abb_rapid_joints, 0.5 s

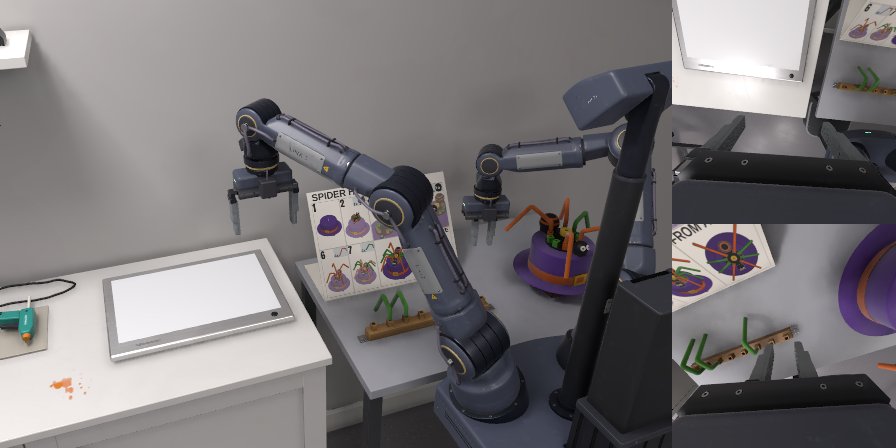R joints 6 36 43 94 -39 78 68, 440 -75 191, -4 1 -100, -31 -95 0, 29. L joints 13 15 -22 47 -11 107 -39, 380 520 403, 0 0 -100, 0 -100 0, 110. Torso joints 464. Base. Camera -728 816 1048, 80 -33 -50, -38 -93 0
T_ROB_R: MoveAbsJ [5.5,35.6,43.3,93.7,-39.0,77.6,68.1], vmax, fine, tool0;
T_ROB_R: g_MoveTo 28.9;
T_ROB_L: MoveAbsJ [13.4,15.2,-22.2,46.9,-11.4,107.2,-38.8], vmax, fine, tool0;
T_ROB_L: g_MoveTo 110.0;
Set_torso [464.3];
Set_base [0.0,0.0,0.0];

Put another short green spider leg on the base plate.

T_ROB_R: MoveAbsJ [-6.5,51.1,41.7,88.3,-46.2,75.0,65.2], vmax, fine, tool0;
T_ROB_L: MoveAbsJ [13.4,15.1,-22.2,46.9,-11.3,107.2,-38.8], vmax, fine, tool0;
